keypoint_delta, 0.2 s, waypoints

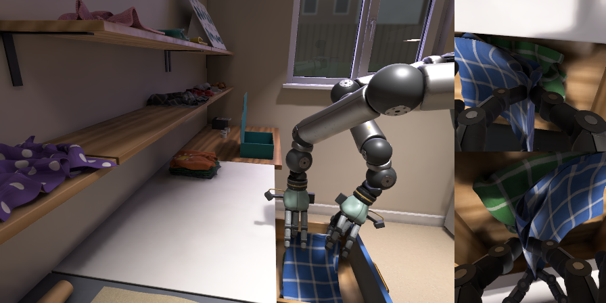R 331 506 698, -50 87 -2, -17 -12 -98, 0, tips 0 -16 144, 23 87 142, 0 1 146, -23 77 145. L 221 505 718, 1 99 -11, 18 11 98, 0, tips 0 8 144, 23 -77 145, 0 -9 145, -23 -78 145. Base. Camera 1268, 1 32 95, 100 -2 0

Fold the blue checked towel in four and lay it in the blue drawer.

R501502503502500505500499496t500530483i500502499m500458463r500500500 L501501502500501505498501496t500470481i500500500m500542467r500500500 B501500500
